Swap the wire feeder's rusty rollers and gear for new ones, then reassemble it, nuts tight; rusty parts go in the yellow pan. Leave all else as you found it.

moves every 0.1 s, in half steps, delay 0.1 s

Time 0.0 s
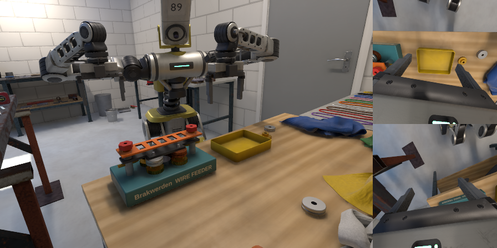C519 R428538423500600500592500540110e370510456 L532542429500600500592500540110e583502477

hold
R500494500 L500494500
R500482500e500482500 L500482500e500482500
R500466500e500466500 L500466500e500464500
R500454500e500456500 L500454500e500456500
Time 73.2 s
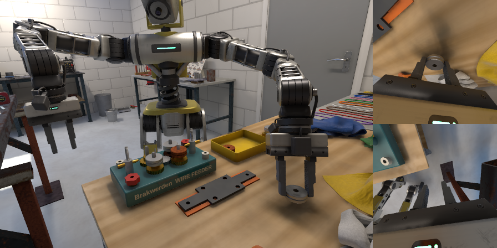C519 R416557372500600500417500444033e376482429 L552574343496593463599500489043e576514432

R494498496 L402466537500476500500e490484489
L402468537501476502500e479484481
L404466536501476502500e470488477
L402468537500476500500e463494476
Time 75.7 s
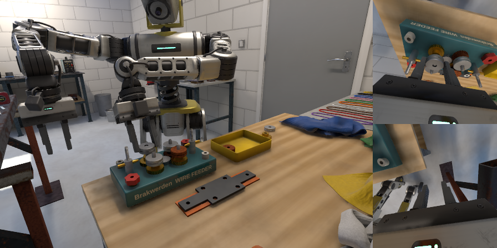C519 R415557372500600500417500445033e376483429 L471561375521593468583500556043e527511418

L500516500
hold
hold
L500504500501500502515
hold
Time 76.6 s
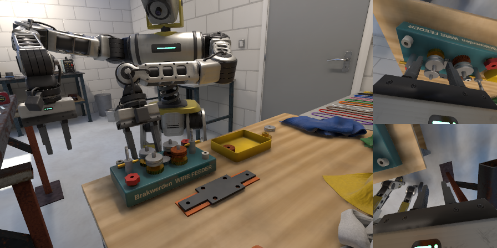C519 R415557372500600500417500445033e376483429 L471565375520593469583501555058e527513419

L500470500
L509456500503500501500
L521450501509500504500
L546462501522500513500e554482495
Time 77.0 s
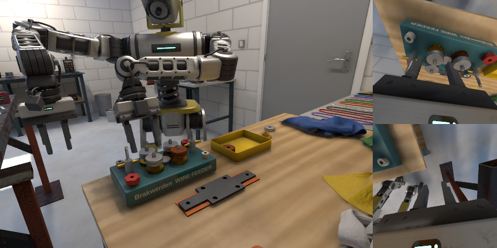C519 R415557372500600500417500445033e376483429 L471559375520593469583501555058e528511418

L572482504532500519500
L581498504534500523500
L573514503533500521500
L550534501523500515500
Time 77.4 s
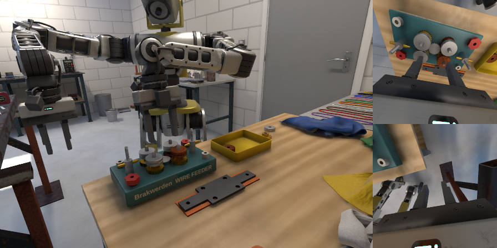C519 R415557371500600500417500444033e376483429 L485553376507599489583500555058e542510418

L525550501511500508500
L507550501
L500538500
L500518500
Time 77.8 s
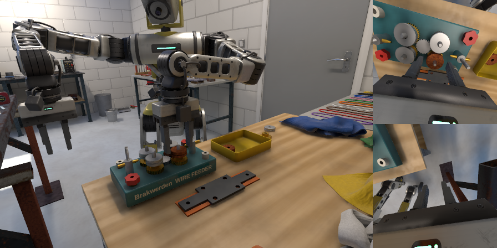C519 R415557372500600500417500445033e376483429 L492562376500600500583500555058e548516420

L500506500500500500500
hold
hold
R500500500500502500525 L500500500500500500460
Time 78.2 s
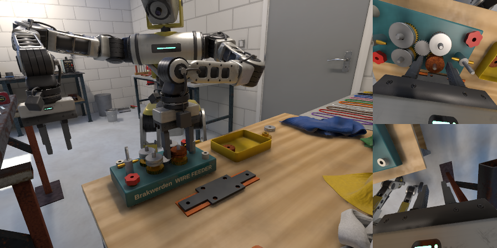C519 R415557371500600500417500445033e376483429 L492565376500600500583500555058e548517421

L500498500500500500460
L500500500500500500460
L500500500500500500490
R503500501 L500496500500500500490
R515500503 L500484500500500500490
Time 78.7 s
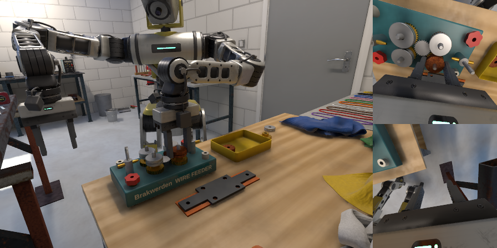C519 R415557372500600500416500445058e376483429 L492565376500600500583500555043e548517421

R532498506 L500466500
R560494512 L500442500
R584494520 L507426505500506500500
R600492523 L530424523500526500500e538462500
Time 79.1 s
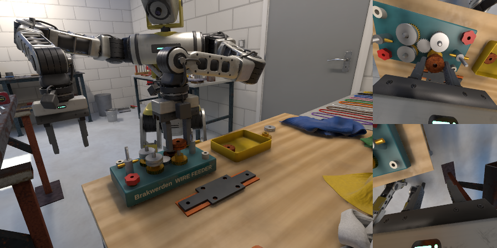C519 R427556374500600500416500445058e381482425 L492555376500600500584500554043e549512420

R604492523 L556442543500550500500e573460512
R608492521e560484469 L575480558502566499500e594476526
R608492521 L583504565502574499500e597494540
R606492522 L585514569502578499500e595502550
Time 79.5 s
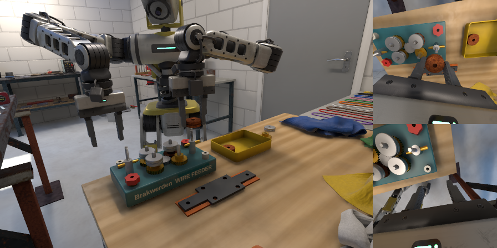C519 R451555379500600500416500445058e394479418 L507548387500600499599500511043e567507425

R606494522499500498500 L586514571502578499500
R606494522 L587514572502578499500
R603494521 L587514570502580499500
R593500520 L587516568502580499500
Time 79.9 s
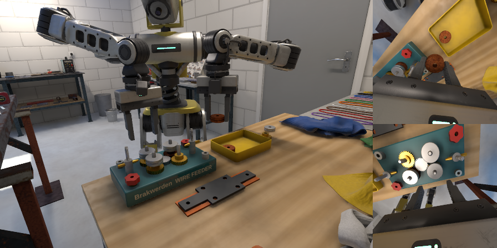C519 R474553383500600500416500445058e411478413 L526550402500600499589499454043e587507439

R578512516 L584518567502576499500
R548534511 L568524557502562499500
R522552504 L551536542502546499500
R504552500 L527552522502528499500
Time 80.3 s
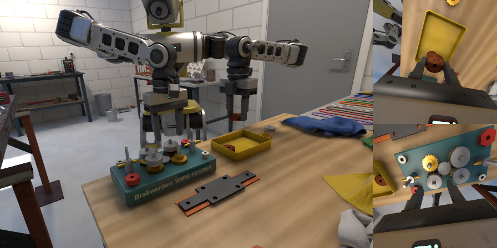C519 R485560386500600500416500445058e421483412 L541556414500600500558500419043e599507456

R500538500 L511562508
R500518500 L501560502500502500500
R500506500 L500552500
L500530500
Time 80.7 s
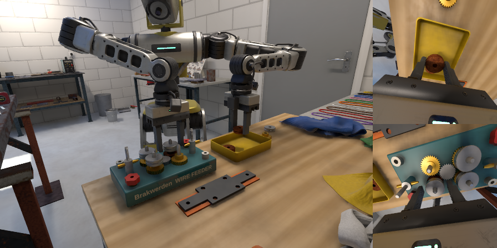C519 R486565386501600500416500445058e422485411 L542568415500600500554500416043e600510458

hold
hold
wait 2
R500500500500500500460
R500500500500500500460
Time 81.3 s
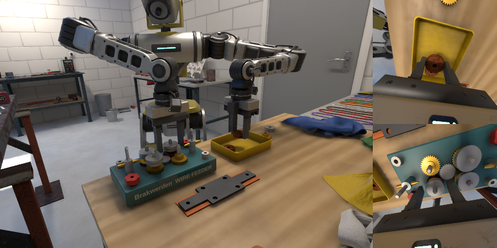C519 R486565386501600500416500445058e422485411 L542570415500600500554500416043e599511459

R500500500500500500460
R500500500500500500490
R500490500500500500490 L500506500
R500472500500500500490 L500518500
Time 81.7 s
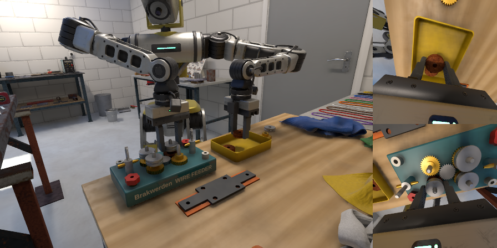C519 R485564386500600500416500445043e422485411 L542571415500600500554500416043e599511459

R500450500 L498532501501498502500
R496432502e493456508 L500540500
R478438505e473460509 L500538500
R444464509e445472510 L500528500
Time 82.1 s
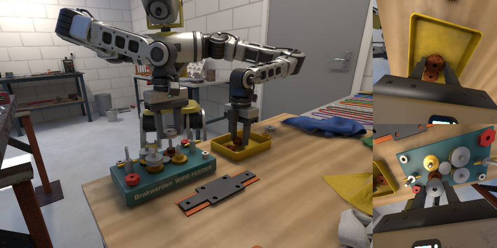C519 R484552386500600500416500445043e419478413 L542579415499600500555501417043e599514459

R414494513 L498516501
R393512515
R387522517
R388524519
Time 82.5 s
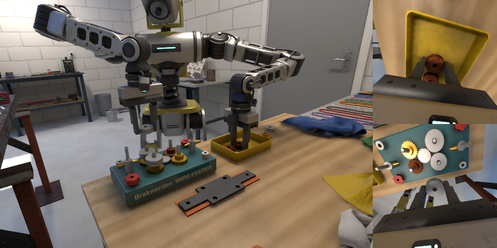C519 R462554389501600500416500445043e399476417 L542581415500600500555500416043e599515459

R407518516501498502500
R434512511
R462506506 L500500500
hold
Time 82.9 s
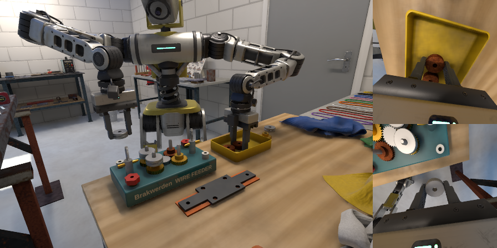C519 R447557392500600500417500445043e387478422 L542581415500600500555500416043e599515459

hold
hold
L500502500500500500519
R500500500
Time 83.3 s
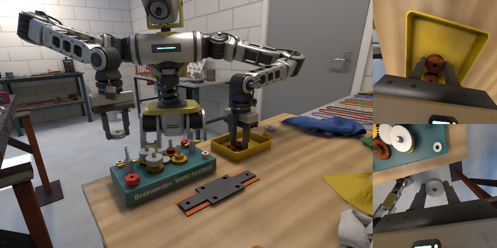C519 R446557392500600500417500445043e386478423 L542581415500600500555500416046e599515459

L500500500
hold
L500490500
L500476500
L505460506
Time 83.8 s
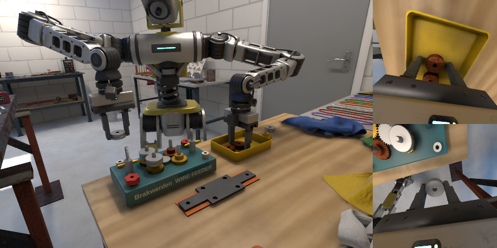C519 R446557392500600500417500445043e386478423 L542579415500600500555500416062e599514459

L517450516
R500498500 L536456535
L560476559
L575494576
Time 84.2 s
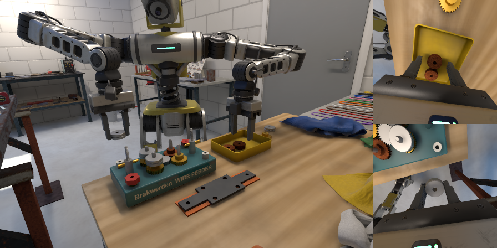C519 R446557392500600500417500445043e386478423 L548570421500600500555500416062e604507470

L580502581
L580504582
L583506583
L583508583
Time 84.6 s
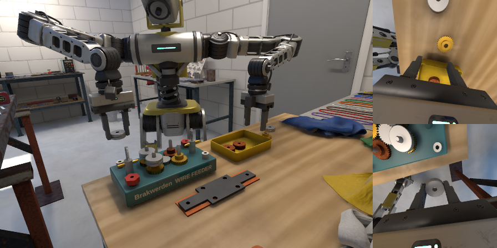C519 R446557392500600500417500445043e386478423 L565570438500600500555500416062e608493496

L582510581
L569512568e475446578
L545516544
L522514520
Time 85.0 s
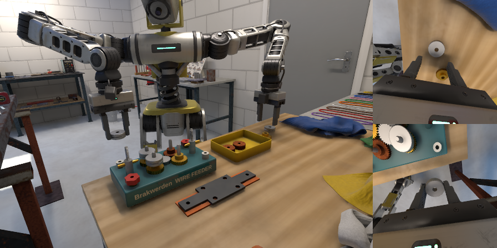C519 R446557392500600500417500445043e386478423 L581573454499600500555500416062e604481512

L508508507
hold
hold
hold
hold
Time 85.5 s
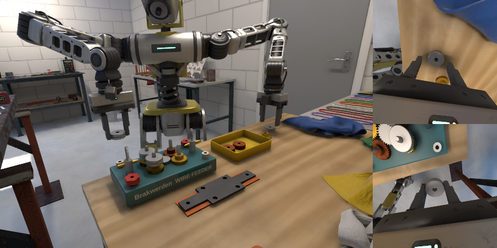C519 R446557392500600500417500445043e386478423 L583574456500600500555500416062e604480513

L504514498
L505530497
L504534498
L502528499499500498500
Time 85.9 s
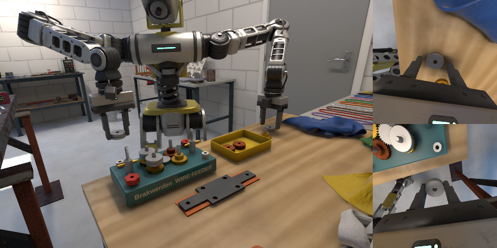C519 R446557392500600500417500445043e386478423 L583579455500600500555500416062e605482510

L500516500
hold
hold
hold
L500500500500500500460
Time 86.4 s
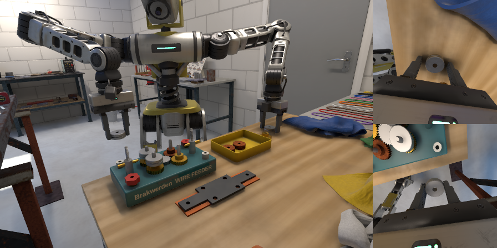C519 R446557392500600500417500445043e386478423 L584582455500600500555500416062e605483508

L500500500500500500460
L500500500500500500460
L500500500500500500490
L500490500500500500490
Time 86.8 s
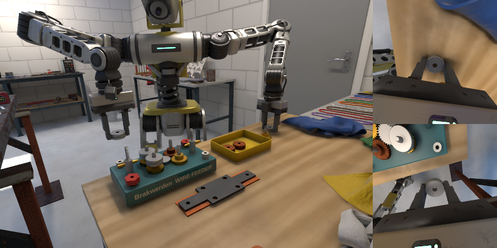C519 R446557392500600500417500445043e386478423 L583582455500600500555500416043e605483508

L500476500500500500490
L502454499
L500434500
L497424499e483480540
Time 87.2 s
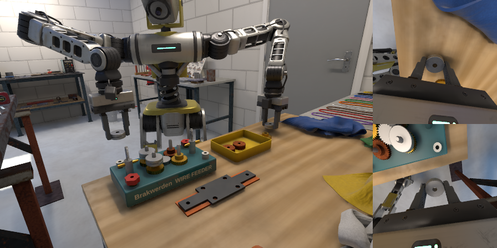C519 R446557392500600500417500445043e386478423 L584576455500600500555500416043e604481511

L497422499e482486539
L486432487500508500500
L463452467500518500500
L441470447500528500500
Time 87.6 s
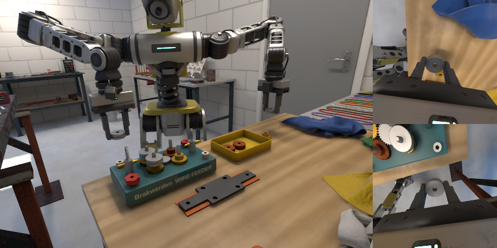C519 R446557392500600500417500445043e386478423 L581559453501600500551499414043e602479516

L425482433500538500500
L417488426501542502500
L414490425500542500500
L414490425500542500500
